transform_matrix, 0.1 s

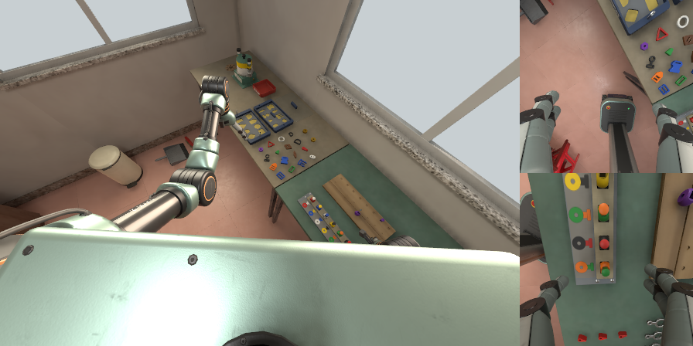R 182 -411 74, 4 -4 -100, 60 -80 6, 108, tips 0 -63 146, 12 62 147, -12 62 147. L 598 164 262, 0 0 -100, 0 -100 0, 126, tips 0 75 145, 12 -74 147, -12 -74 147. Base. Camera 117 2 853, 47 2 -88, 5 -100 0
right matrix: 0.798 0.602 0.038 0.182 0.603 -0.796 -0.043 -0.411 0.004 0.058 -0.998 0.074; gripper: 0.108; thumb: 0.000 -0.063 0.146; index: 0.012 0.062 0.147; middle: -0.012 0.062 0.147
left matrix: 1.000 0.000 -0.002 0.598 0.000 -1.000 0.001 0.164 -0.002 -0.001 -1.000 0.262; gripper: 0.126; thumb: 0.000 0.075 0.145; index: 0.012 -0.074 0.147; middle: -0.012 -0.074 0.147
base: 0.000 0.000 0.000

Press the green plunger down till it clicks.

right matrix: 0.803 0.594 0.046 0.185 0.596 -0.801 -0.059 -0.414 0.001 0.074 -0.997 0.074; gripper: 0.093; thumb: 0.000 -0.057 0.146; index: 0.012 0.050 0.147; middle: -0.012 0.052 0.147
left matrix: 1.000 0.000 -0.001 0.598 0.000 -1.000 0.000 0.164 -0.001 0.000 -1.000 0.262
